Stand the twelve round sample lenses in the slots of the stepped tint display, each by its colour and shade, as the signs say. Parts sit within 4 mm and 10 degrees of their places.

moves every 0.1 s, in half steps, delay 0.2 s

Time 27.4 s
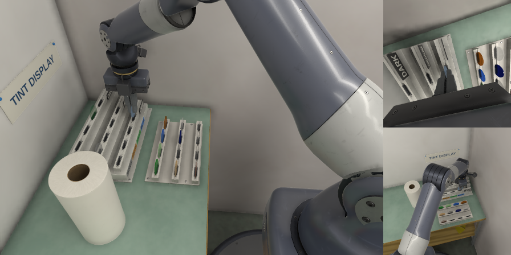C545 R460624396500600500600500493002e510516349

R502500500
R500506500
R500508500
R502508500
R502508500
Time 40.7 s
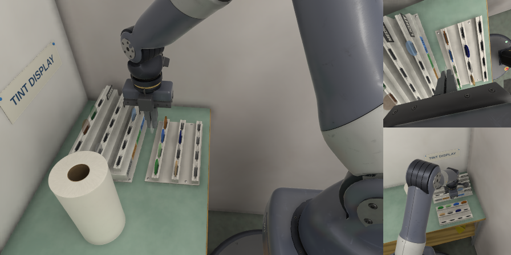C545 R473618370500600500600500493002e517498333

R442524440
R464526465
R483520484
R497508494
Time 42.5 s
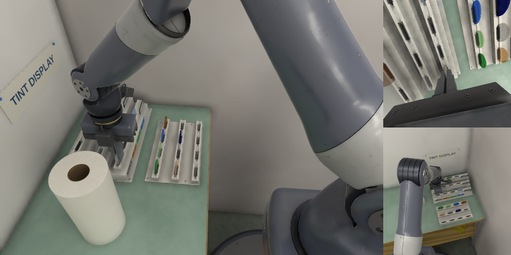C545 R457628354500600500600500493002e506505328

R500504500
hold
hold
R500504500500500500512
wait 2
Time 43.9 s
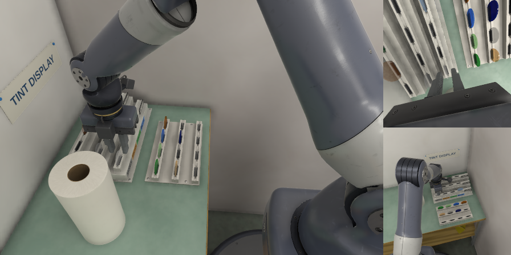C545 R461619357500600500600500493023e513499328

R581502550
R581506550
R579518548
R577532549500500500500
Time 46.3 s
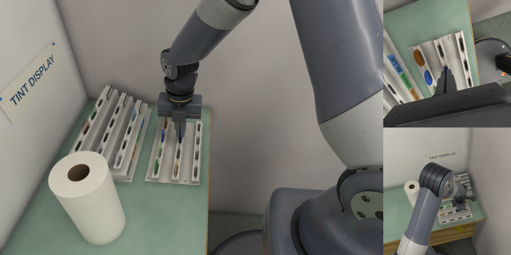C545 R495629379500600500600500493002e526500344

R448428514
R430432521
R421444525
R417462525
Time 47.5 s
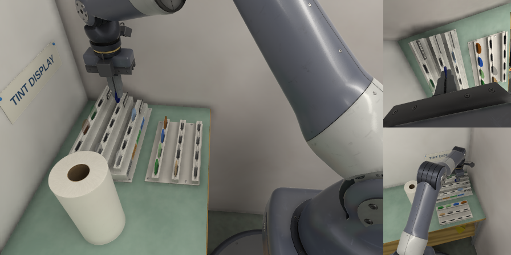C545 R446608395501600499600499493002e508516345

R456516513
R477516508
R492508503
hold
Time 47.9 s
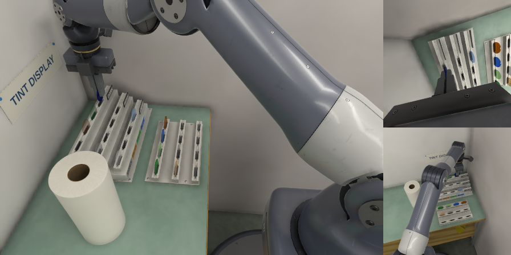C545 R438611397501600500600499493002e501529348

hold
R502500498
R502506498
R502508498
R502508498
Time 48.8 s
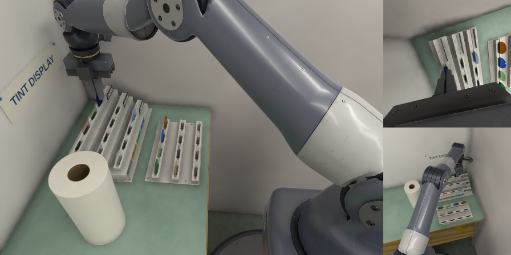C545 R438615397500600500600500493002e501530348

R502506498
hold
R502500500
hold
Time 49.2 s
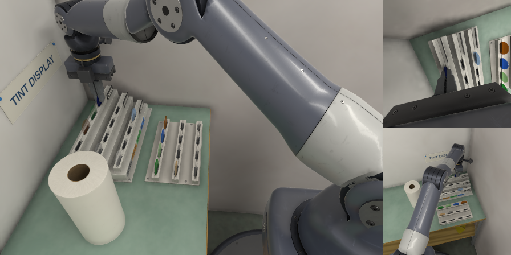C545 R437616397500600500600500493002e500530348

hold
R502500500500500500512
hold
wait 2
R502486498500500502509
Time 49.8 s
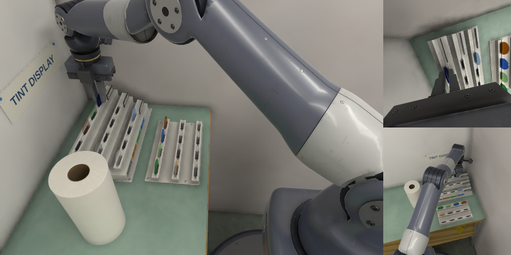C545 R438616397500600500600500493014e500531348

R506464497
R517446491
R536442482
R554452471
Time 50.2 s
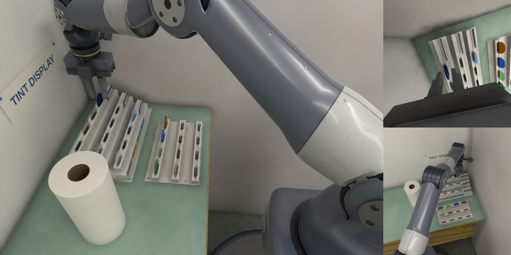C545 R439610397500600500600500493023e502525347

R571478460
R580502455
R584520454
R586532452500500498500
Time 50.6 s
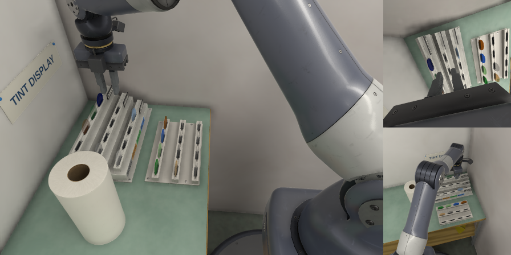C545 R453604389499600500600501493023e512508341

R586540452
R584542454
R584542454
R586542452
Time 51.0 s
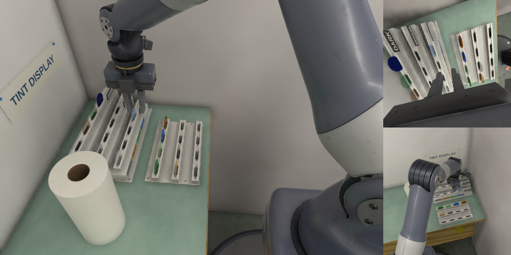C545 R473614378500600500600500493023e519499337

R584542452
R576542458
R561542466
R541540477
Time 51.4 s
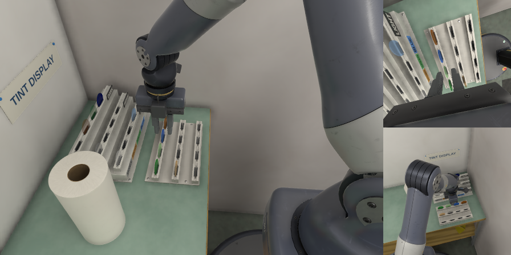C545 R491624368500600500600500493023e524495336

R522542488
R508536497
R502526500
R500516500
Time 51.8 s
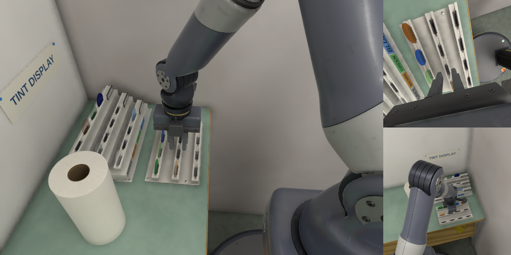C545 R495632366500600500600500493023e522498339

hold
hold
hold
R502500500500500500477
hold
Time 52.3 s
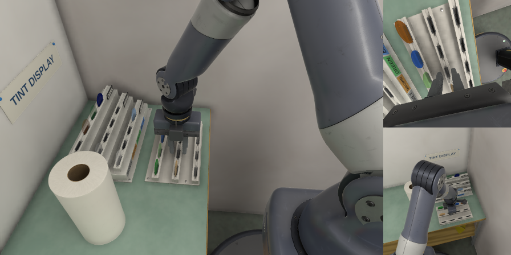C545 R495634366500600500600500493023e521499340

hold
hold
hold
hold
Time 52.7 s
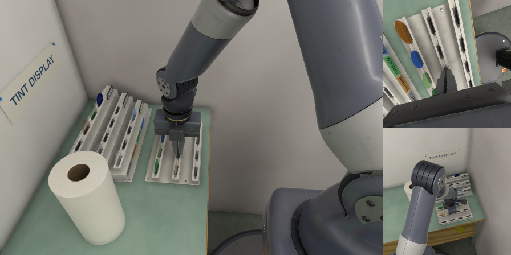C545 R495634366500600500600500493002e521500340

R500490498
R500472498
R496454499
R489438498
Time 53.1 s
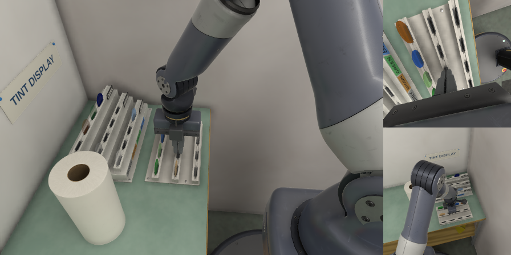C545 R495631366500600500600500493002e523498339

R475430496
R456428493
R438436490500500500500
R421448488
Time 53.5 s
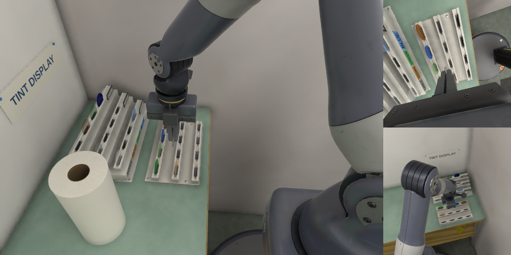C545 R489617365500600500600500493002e527491331

R409462486
R406484484
R402496485
R402500485
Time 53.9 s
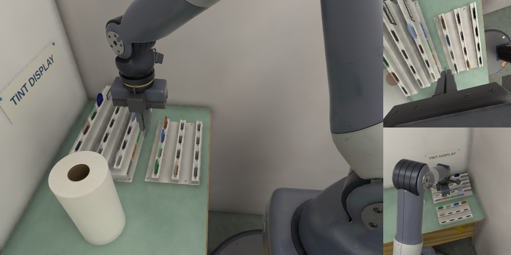C545 R470608362501600500600499493002e521493327

R406500484
R408500484
R413502485
R427504489
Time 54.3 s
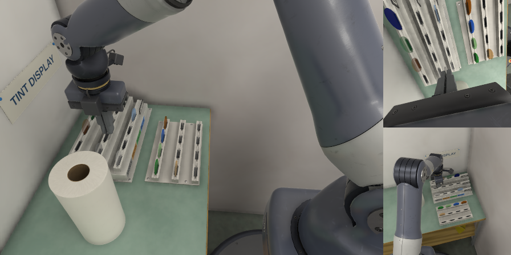C545 R448608358501600500600499493002e509501326

R446508492
R467514495
R483514497
R493506497
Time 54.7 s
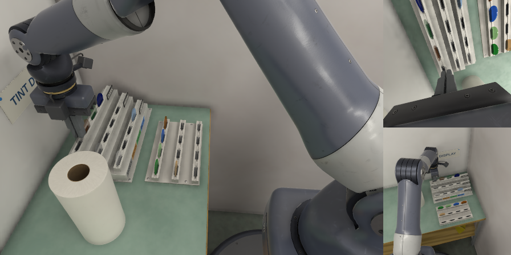C545 R436610357500600500600500493002e502509326

hold
hold
hold
R502500502
R502506502
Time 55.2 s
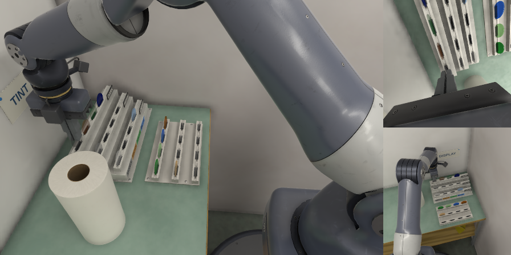C545 R435611356500600500600500493002e501510326

R502508500
R502508500
R502508500
R502508500
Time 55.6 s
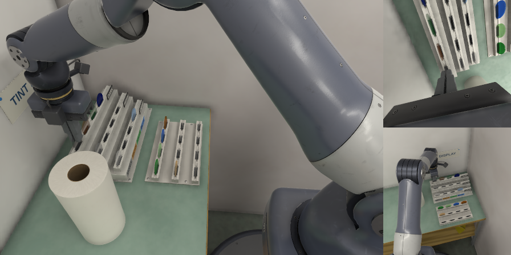C545 R435613356500600500600500493002e500511326

R502508500
R502510500
R502506500
R502502500
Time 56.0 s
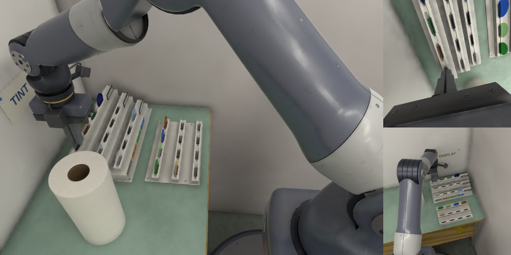C545 R434615356500600500600500493002e500512327

hold
hold
R502502500500500500512
hold
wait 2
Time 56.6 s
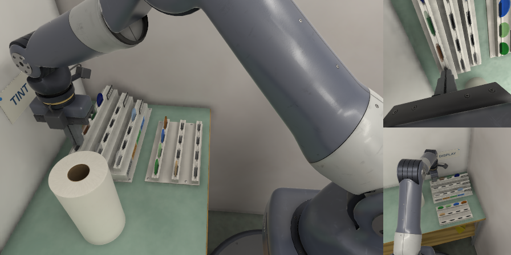C545 R435616356500600500600500493006e499512327

R502486500500500500509
R504466499
R514452500
R530450497
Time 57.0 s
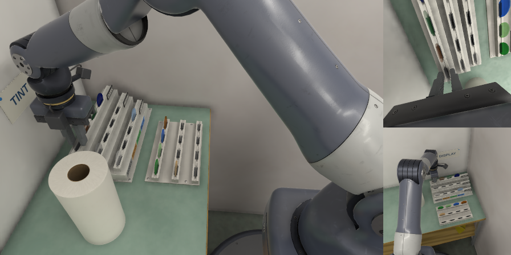C545 R435614356500600500600500493023e500511326

R546458497
R564480496
R582504493
R592520493
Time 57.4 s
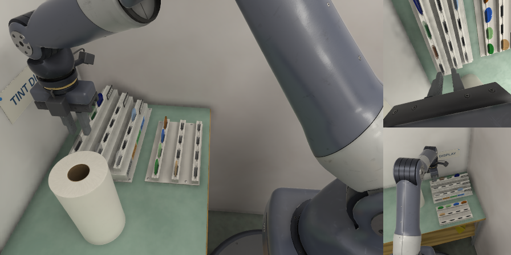C545 R444605356500600500600500493023e508501324

R598530493
R600536492
R598540493
R600542492
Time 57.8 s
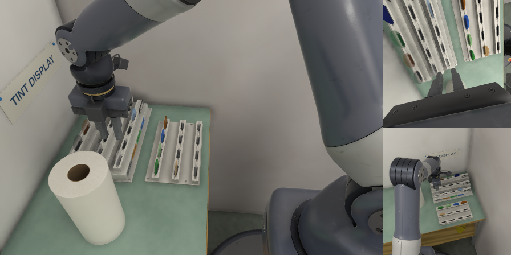C545 R465611354500600500600500493023e517494324

R596540493
R586538492
R570538495
R552540496
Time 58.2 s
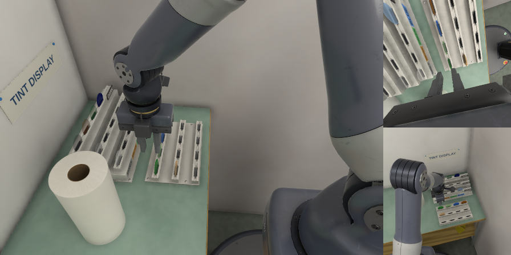C545 R486621352500600500600500493023e523491326

R536542496
R518540499
R506536499
R502526500
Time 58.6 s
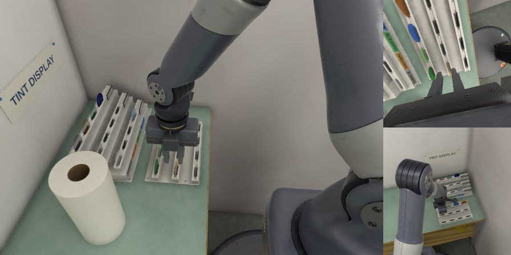C545 R493629352500600500600500493023e521494331

R500516500
hold
hold
hold
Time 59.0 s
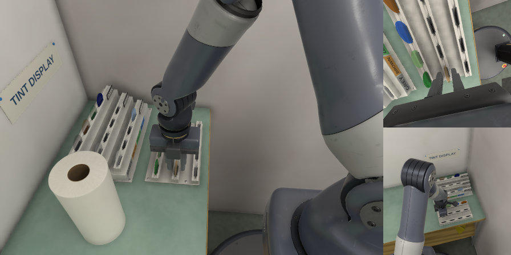C545 R494634352500600500600500493023e519497333

R502498500500500500477
hold
hold
hold
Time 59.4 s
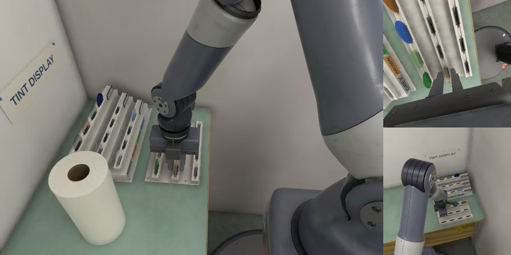C545 R494634352500600500600500493010e519497333

hold
hold
R500492500
R500474500
R492454503
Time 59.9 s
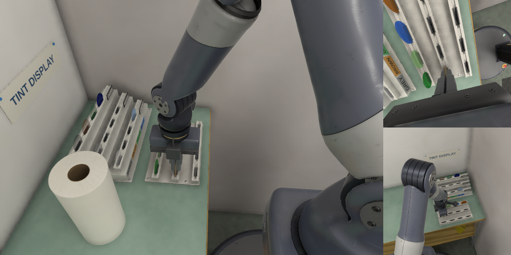C545 R494634352500600500600500493002e519497332

R473440510
R451442522
R428464534
R417486539
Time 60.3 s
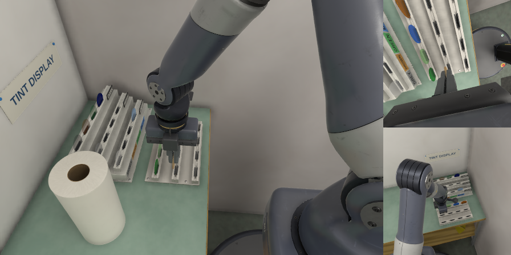C545 R490623354500600500600500493002e523492328

R410496543
R414500542
R415504542
R430512533
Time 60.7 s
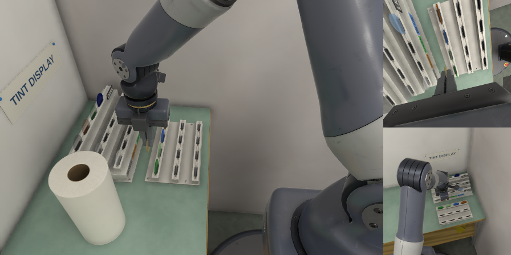C545 R471620362501600500600499493002e515499331

R460520518
R483518507
R496508503
hold
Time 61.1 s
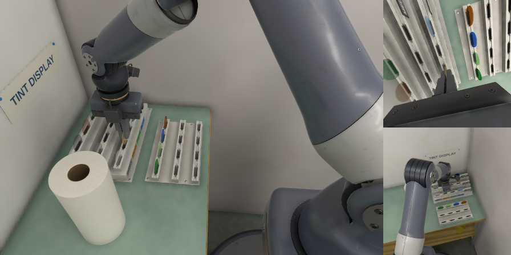C545 R459623368501600500600499493002e509506335

R502500500
hold
R502500498
R502502498
R502506498
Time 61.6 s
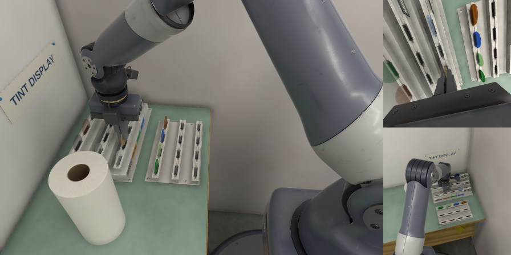C545 R458624369500600500600500493002e509507335

R502508498
R502508500
R502510500
R502510500
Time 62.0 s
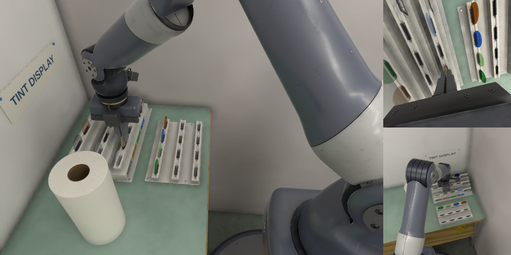C545 R458626368500600500600500493002e508508335

R502510500
R502508500
hold
hold
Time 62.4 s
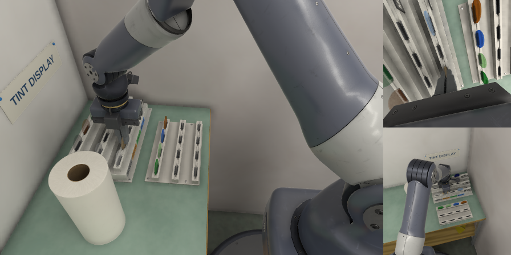C545 R458628368500600500600500493002e507509336

R502502500500500500512
hold
hold
hold
R500490498500500500509
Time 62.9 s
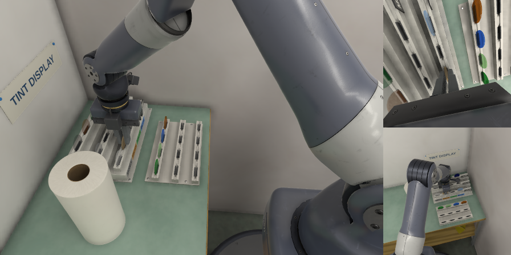C545 R458628368500600500600500493014e507509336

R500472498
R507456505
R519452515
R531462530
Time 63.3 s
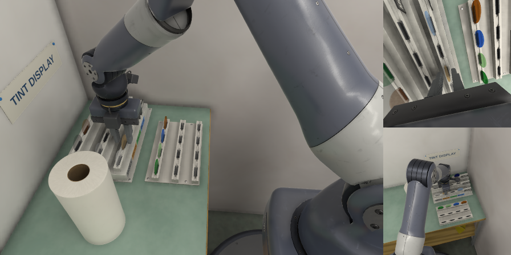C545 R458624368500600500600500493023e509506335

R543480542
R551496551
R555500552
R555508552
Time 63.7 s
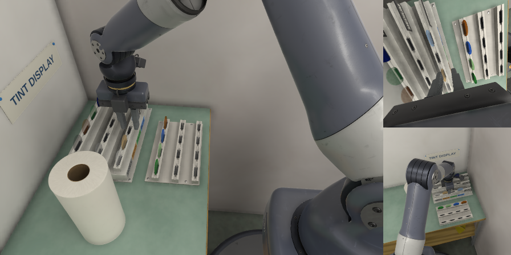C545 R467618377500600500600500493023e515503338

R555520552
R553532552
R548538547
R538542536
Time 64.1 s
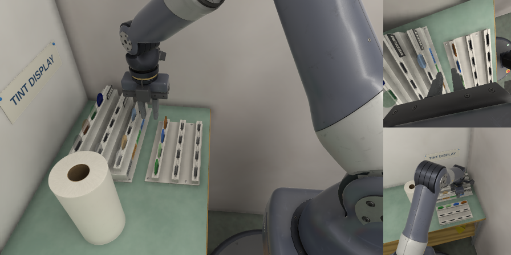C545 R478621387500600500600500493023e520504345

R521542519
R507538505
R502526500
R502516500
